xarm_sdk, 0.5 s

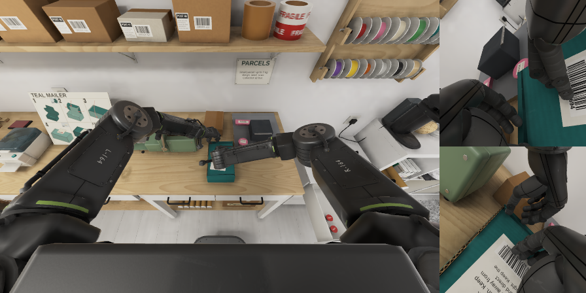R 503 3 946, 2 -4 -100, 100 1 2, 81, tips 13 -7 104, 18 86 105, 4 87 105, -10 86 102, -23 84 88. L 612 34 949, 16 0 -99, -42 90 -7, 20, tips 13 -23 104, 18 -55 105, 3 -55 105, -11 -56 103, -23 -58 92. Base. Head 0 54. Camera 124 0 1585, 58 0 -81, 0 -100 0
right.set_servo_cartesian([502.5, 2.9, 946.2, 178.9, 2.2, 90.5])
right.set_gripper_position(850)
right.move_thumb(13.0, -7.1, 104.0)
right.move_index(17.8, 85.8, 105.3)
right.move_middle(3.8, 87.0, 104.7)
right.move_ring(-10.3, 86.3, 102.4)
right.move_little(-23.2, 84.1, 87.8)
left.set_servo_cartesian([611.8, 33.9, 949.4, -175.8, 8.2, -154.3])
left.set_gripper_position(207)
left.move_thumb(12.7, -22.8, 104.5)
left.move_index(17.6, -54.7, 105.1)
left.move_middle(3.5, -55.3, 104.8)
left.move_ring(-10.7, -55.9, 102.5)
left.move_little(-23.0, -57.9, 92.0)
base.move(0.0, 0.0, 0.0)
head.move(0.1, 54.4)

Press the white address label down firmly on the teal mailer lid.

right.set_servo_cartesian([501.3, 2.3, 943.5, 179.4, 1.7, 94.0])
right.set_gripper_position(796)
right.move_thumb(11.8, -2.8, 104.0)
right.move_index(17.8, 86.0, 105.2)
right.move_middle(5.1, 83.4, 106.0)
right.move_ring(-10.3, 86.4, 102.4)
right.move_little(-23.0, 85.0, 87.0)
left.set_servo_cartesian([611.6, 34.2, 945.1, -176.1, 8.1, -154.4])
left.set_gripper_position(236)
left.move_thumb(12.8, -22.7, 104.5)
left.move_index(18.3, -59.3, 106.1)
left.move_middle(3.5, -55.5, 104.9)
left.move_ring(-10.7, -55.8, 102.5)
left.move_little(-23.0, -57.8, 92.0)
base.move(0.2, -0.2, 0.0)
